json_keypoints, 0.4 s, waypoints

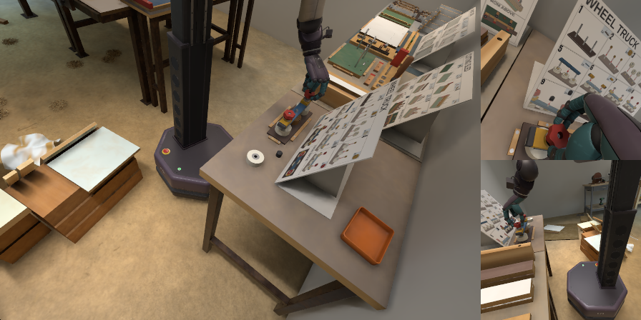R 448 179 925, 0 0 -100, 100 -7 0, 31, tips 15 22 124, 24 67 125, 6 68 126, -10 43 56, -22 42 51. Base. Camera 794 -558 1412, -39 49 -78, 62 76 17
{"arm": {"points": [448.1, 179.7, 1045.2, 422.2, 180.9, 925.3, 472.9, 177.6, 925.0], "thumb": [14.5, 22.1, 124.2], "index": [23.9, 67.3, 125.1], "middle": [5.7, 68.5, 125.6], "ring": [-10.1, 42.6, 56.1], "little": [-21.8, 41.9, 51.1]}, "base": [0.0, 0.0, 0.000]}

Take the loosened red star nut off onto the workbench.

{"arm": {"points": [446.7, 178.7, 1048.8, 437.7, 163.8, 928.7, 455.7, 194.6, 928.8], "thumb": [14.6, 45.0, 117.4], "index": [22.3, 57.3, 122.1], "middle": [5.5, 58.0, 121.8], "ring": [-10.5, 42.1, 55.8], "little": [-21.3, 41.4, 51.6]}, "base": [0.0, 0.1, 0.000]}
